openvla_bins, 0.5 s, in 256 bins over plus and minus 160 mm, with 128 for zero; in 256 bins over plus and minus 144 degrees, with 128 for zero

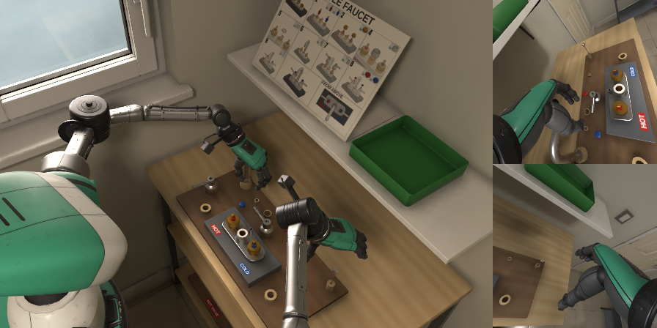R 185 192 1073, -2 68 73, 95 -21 23, 96, tips 15 -12 123, 21 106 124, 4 106 125, -13 107 122, -28 104 102. L 11 50 1402, -2 69 72, -89 -34 29, 40, tips 15 -19 124, 23 -74 126, 6 -75 125, -10 -40 66, -21 -39 59. Base. Camera 1237, 2 -69 -73

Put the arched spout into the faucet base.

128 128 128 128 128 128 255 128 128 128 128 128 128 128 128 128 128 128 128 128 128 128 136 82 147 129 103 102 95 128 126 128 128 128 128 128 129 128 128 128 128 128 128 129 128 128 128
